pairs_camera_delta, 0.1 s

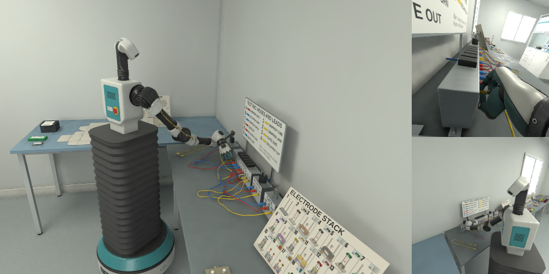R 184 164 1769, 45 89 0, -4 2 -100, 0, tips 10 37 106, 18 55 109, 7 46 62, -11 43 56, -22 42 51. Base. Camera 846, 4 -93 -37

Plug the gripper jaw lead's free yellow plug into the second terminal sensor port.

position x=+5 y=-3 z=+1 rotation rx=+0.2 ry=+0.0 rz=-0.5 thumb thumb_x=+11 thumb_y=+21 thumb_z=-14 index index_x=+6 index_y=-22 index_z=-18 middle middle_x=+0 middle_y=+0 middle_z=+0 ring ring_x=+0 ring_y=+0 ring_z=+0 little little_x=+1 little_y=+0 little_z=+0 | base forward=+0 left=+0 turn_left=+0.0
